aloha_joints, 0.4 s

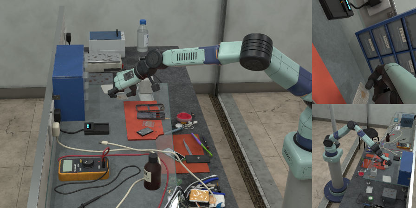R joints -101 55 -47 68 63 29 -71, 215 744 37, 44 14 -89, -21 98 5, 23, tips 17 20 107, 17 73 108, 6 44 67, -10 41 59, -22 41 53. Camera -1597 828 1022, 87 -11 -49, -11 -99 3
[-1.769, 0.953, -0.820, 1.178, 1.095, 0.503, -1.237, 0.24, 0.017, 0.020, 0.107, 0.017, 0.073, 0.108, 0.006, 0.044, 0.067, -0.010, 0.041, 0.059, -0.022, 0.041, 0.053]

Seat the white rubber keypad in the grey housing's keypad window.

[-1.998, 0.852, -0.934, 1.482, 1.114, 0.334, -1.124, 0.08, 0.017, 0.023, 0.106, 0.017, 0.068, 0.107, 0.006, 0.044, 0.067, -0.010, 0.041, 0.059, -0.021, 0.040, 0.054]
